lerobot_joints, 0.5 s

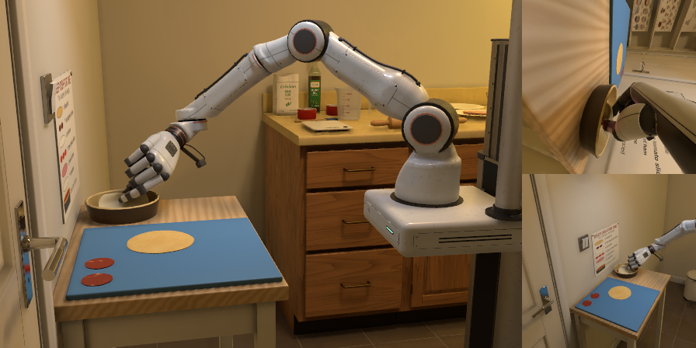R joints 32 51 76 -85 -80 14, 794 -184 46, 82 11 -57, -13 99 -1, 0, tips 23 70 174, 22 93 177, 9 64 89, -15 61 79, -31 59 72. Torso joints 507. Base. Camera 630 1332 451, -12 -97 -23, -99 13 -1
{"j1.pos": 31.7, "j2.pos": 50.7, "j3.pos": 76.3, "j4.pos": -85.4, "j5.pos": -80.1, "j6.pos": 13.7, "grip.pos": 0, "thumb_x.pos": 22.8, "thumb_y.pos": 70.2, "thumb_z.pos": 173.7, "index_x.pos": 22.0, "index_y.pos": 93.4, "index_z.pos": 177.1, "middle_x.pos": 9.4, "middle_y.pos": 64.3, "middle_z.pos": 88.7, "ring_x.pos": -14.6, "ring_y.pos": 60.9, "ring_z.pos": 79.5, "little_x.pos": -31.3, "little_y.pos": 59.4, "little_z.pos": 72.0, "t1.pos": 506.8, "forward.pos": 0.0, "left.pos": 0.0, "turn_left.pos": 0.0}

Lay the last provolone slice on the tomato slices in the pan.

{"j1.pos": 31.6, "j2.pos": 50.6, "j3.pos": 76.4, "j4.pos": -85.4, "j5.pos": -80.0, "j6.pos": 13.7, "grip.pos": 7, "thumb_x.pos": 21.4, "thumb_y.pos": 43.2, "thumb_z.pos": 176.7, "index_x.pos": 21.9, "index_y.pos": 87.6, "index_z.pos": 178.1, "middle_x.pos": 8.4, "middle_y.pos": 62.1, "middle_z.pos": 102.9, "ring_x.pos": -14.4, "ring_y.pos": 58.0, "ring_z.pos": 89.0, "little_x.pos": -30.1, "little_y.pos": 55.9, "little_z.pos": 82.3, "t1.pos": 506.8, "forward.pos": -0.1, "left.pos": 0.1, "turn_left.pos": 0.0}
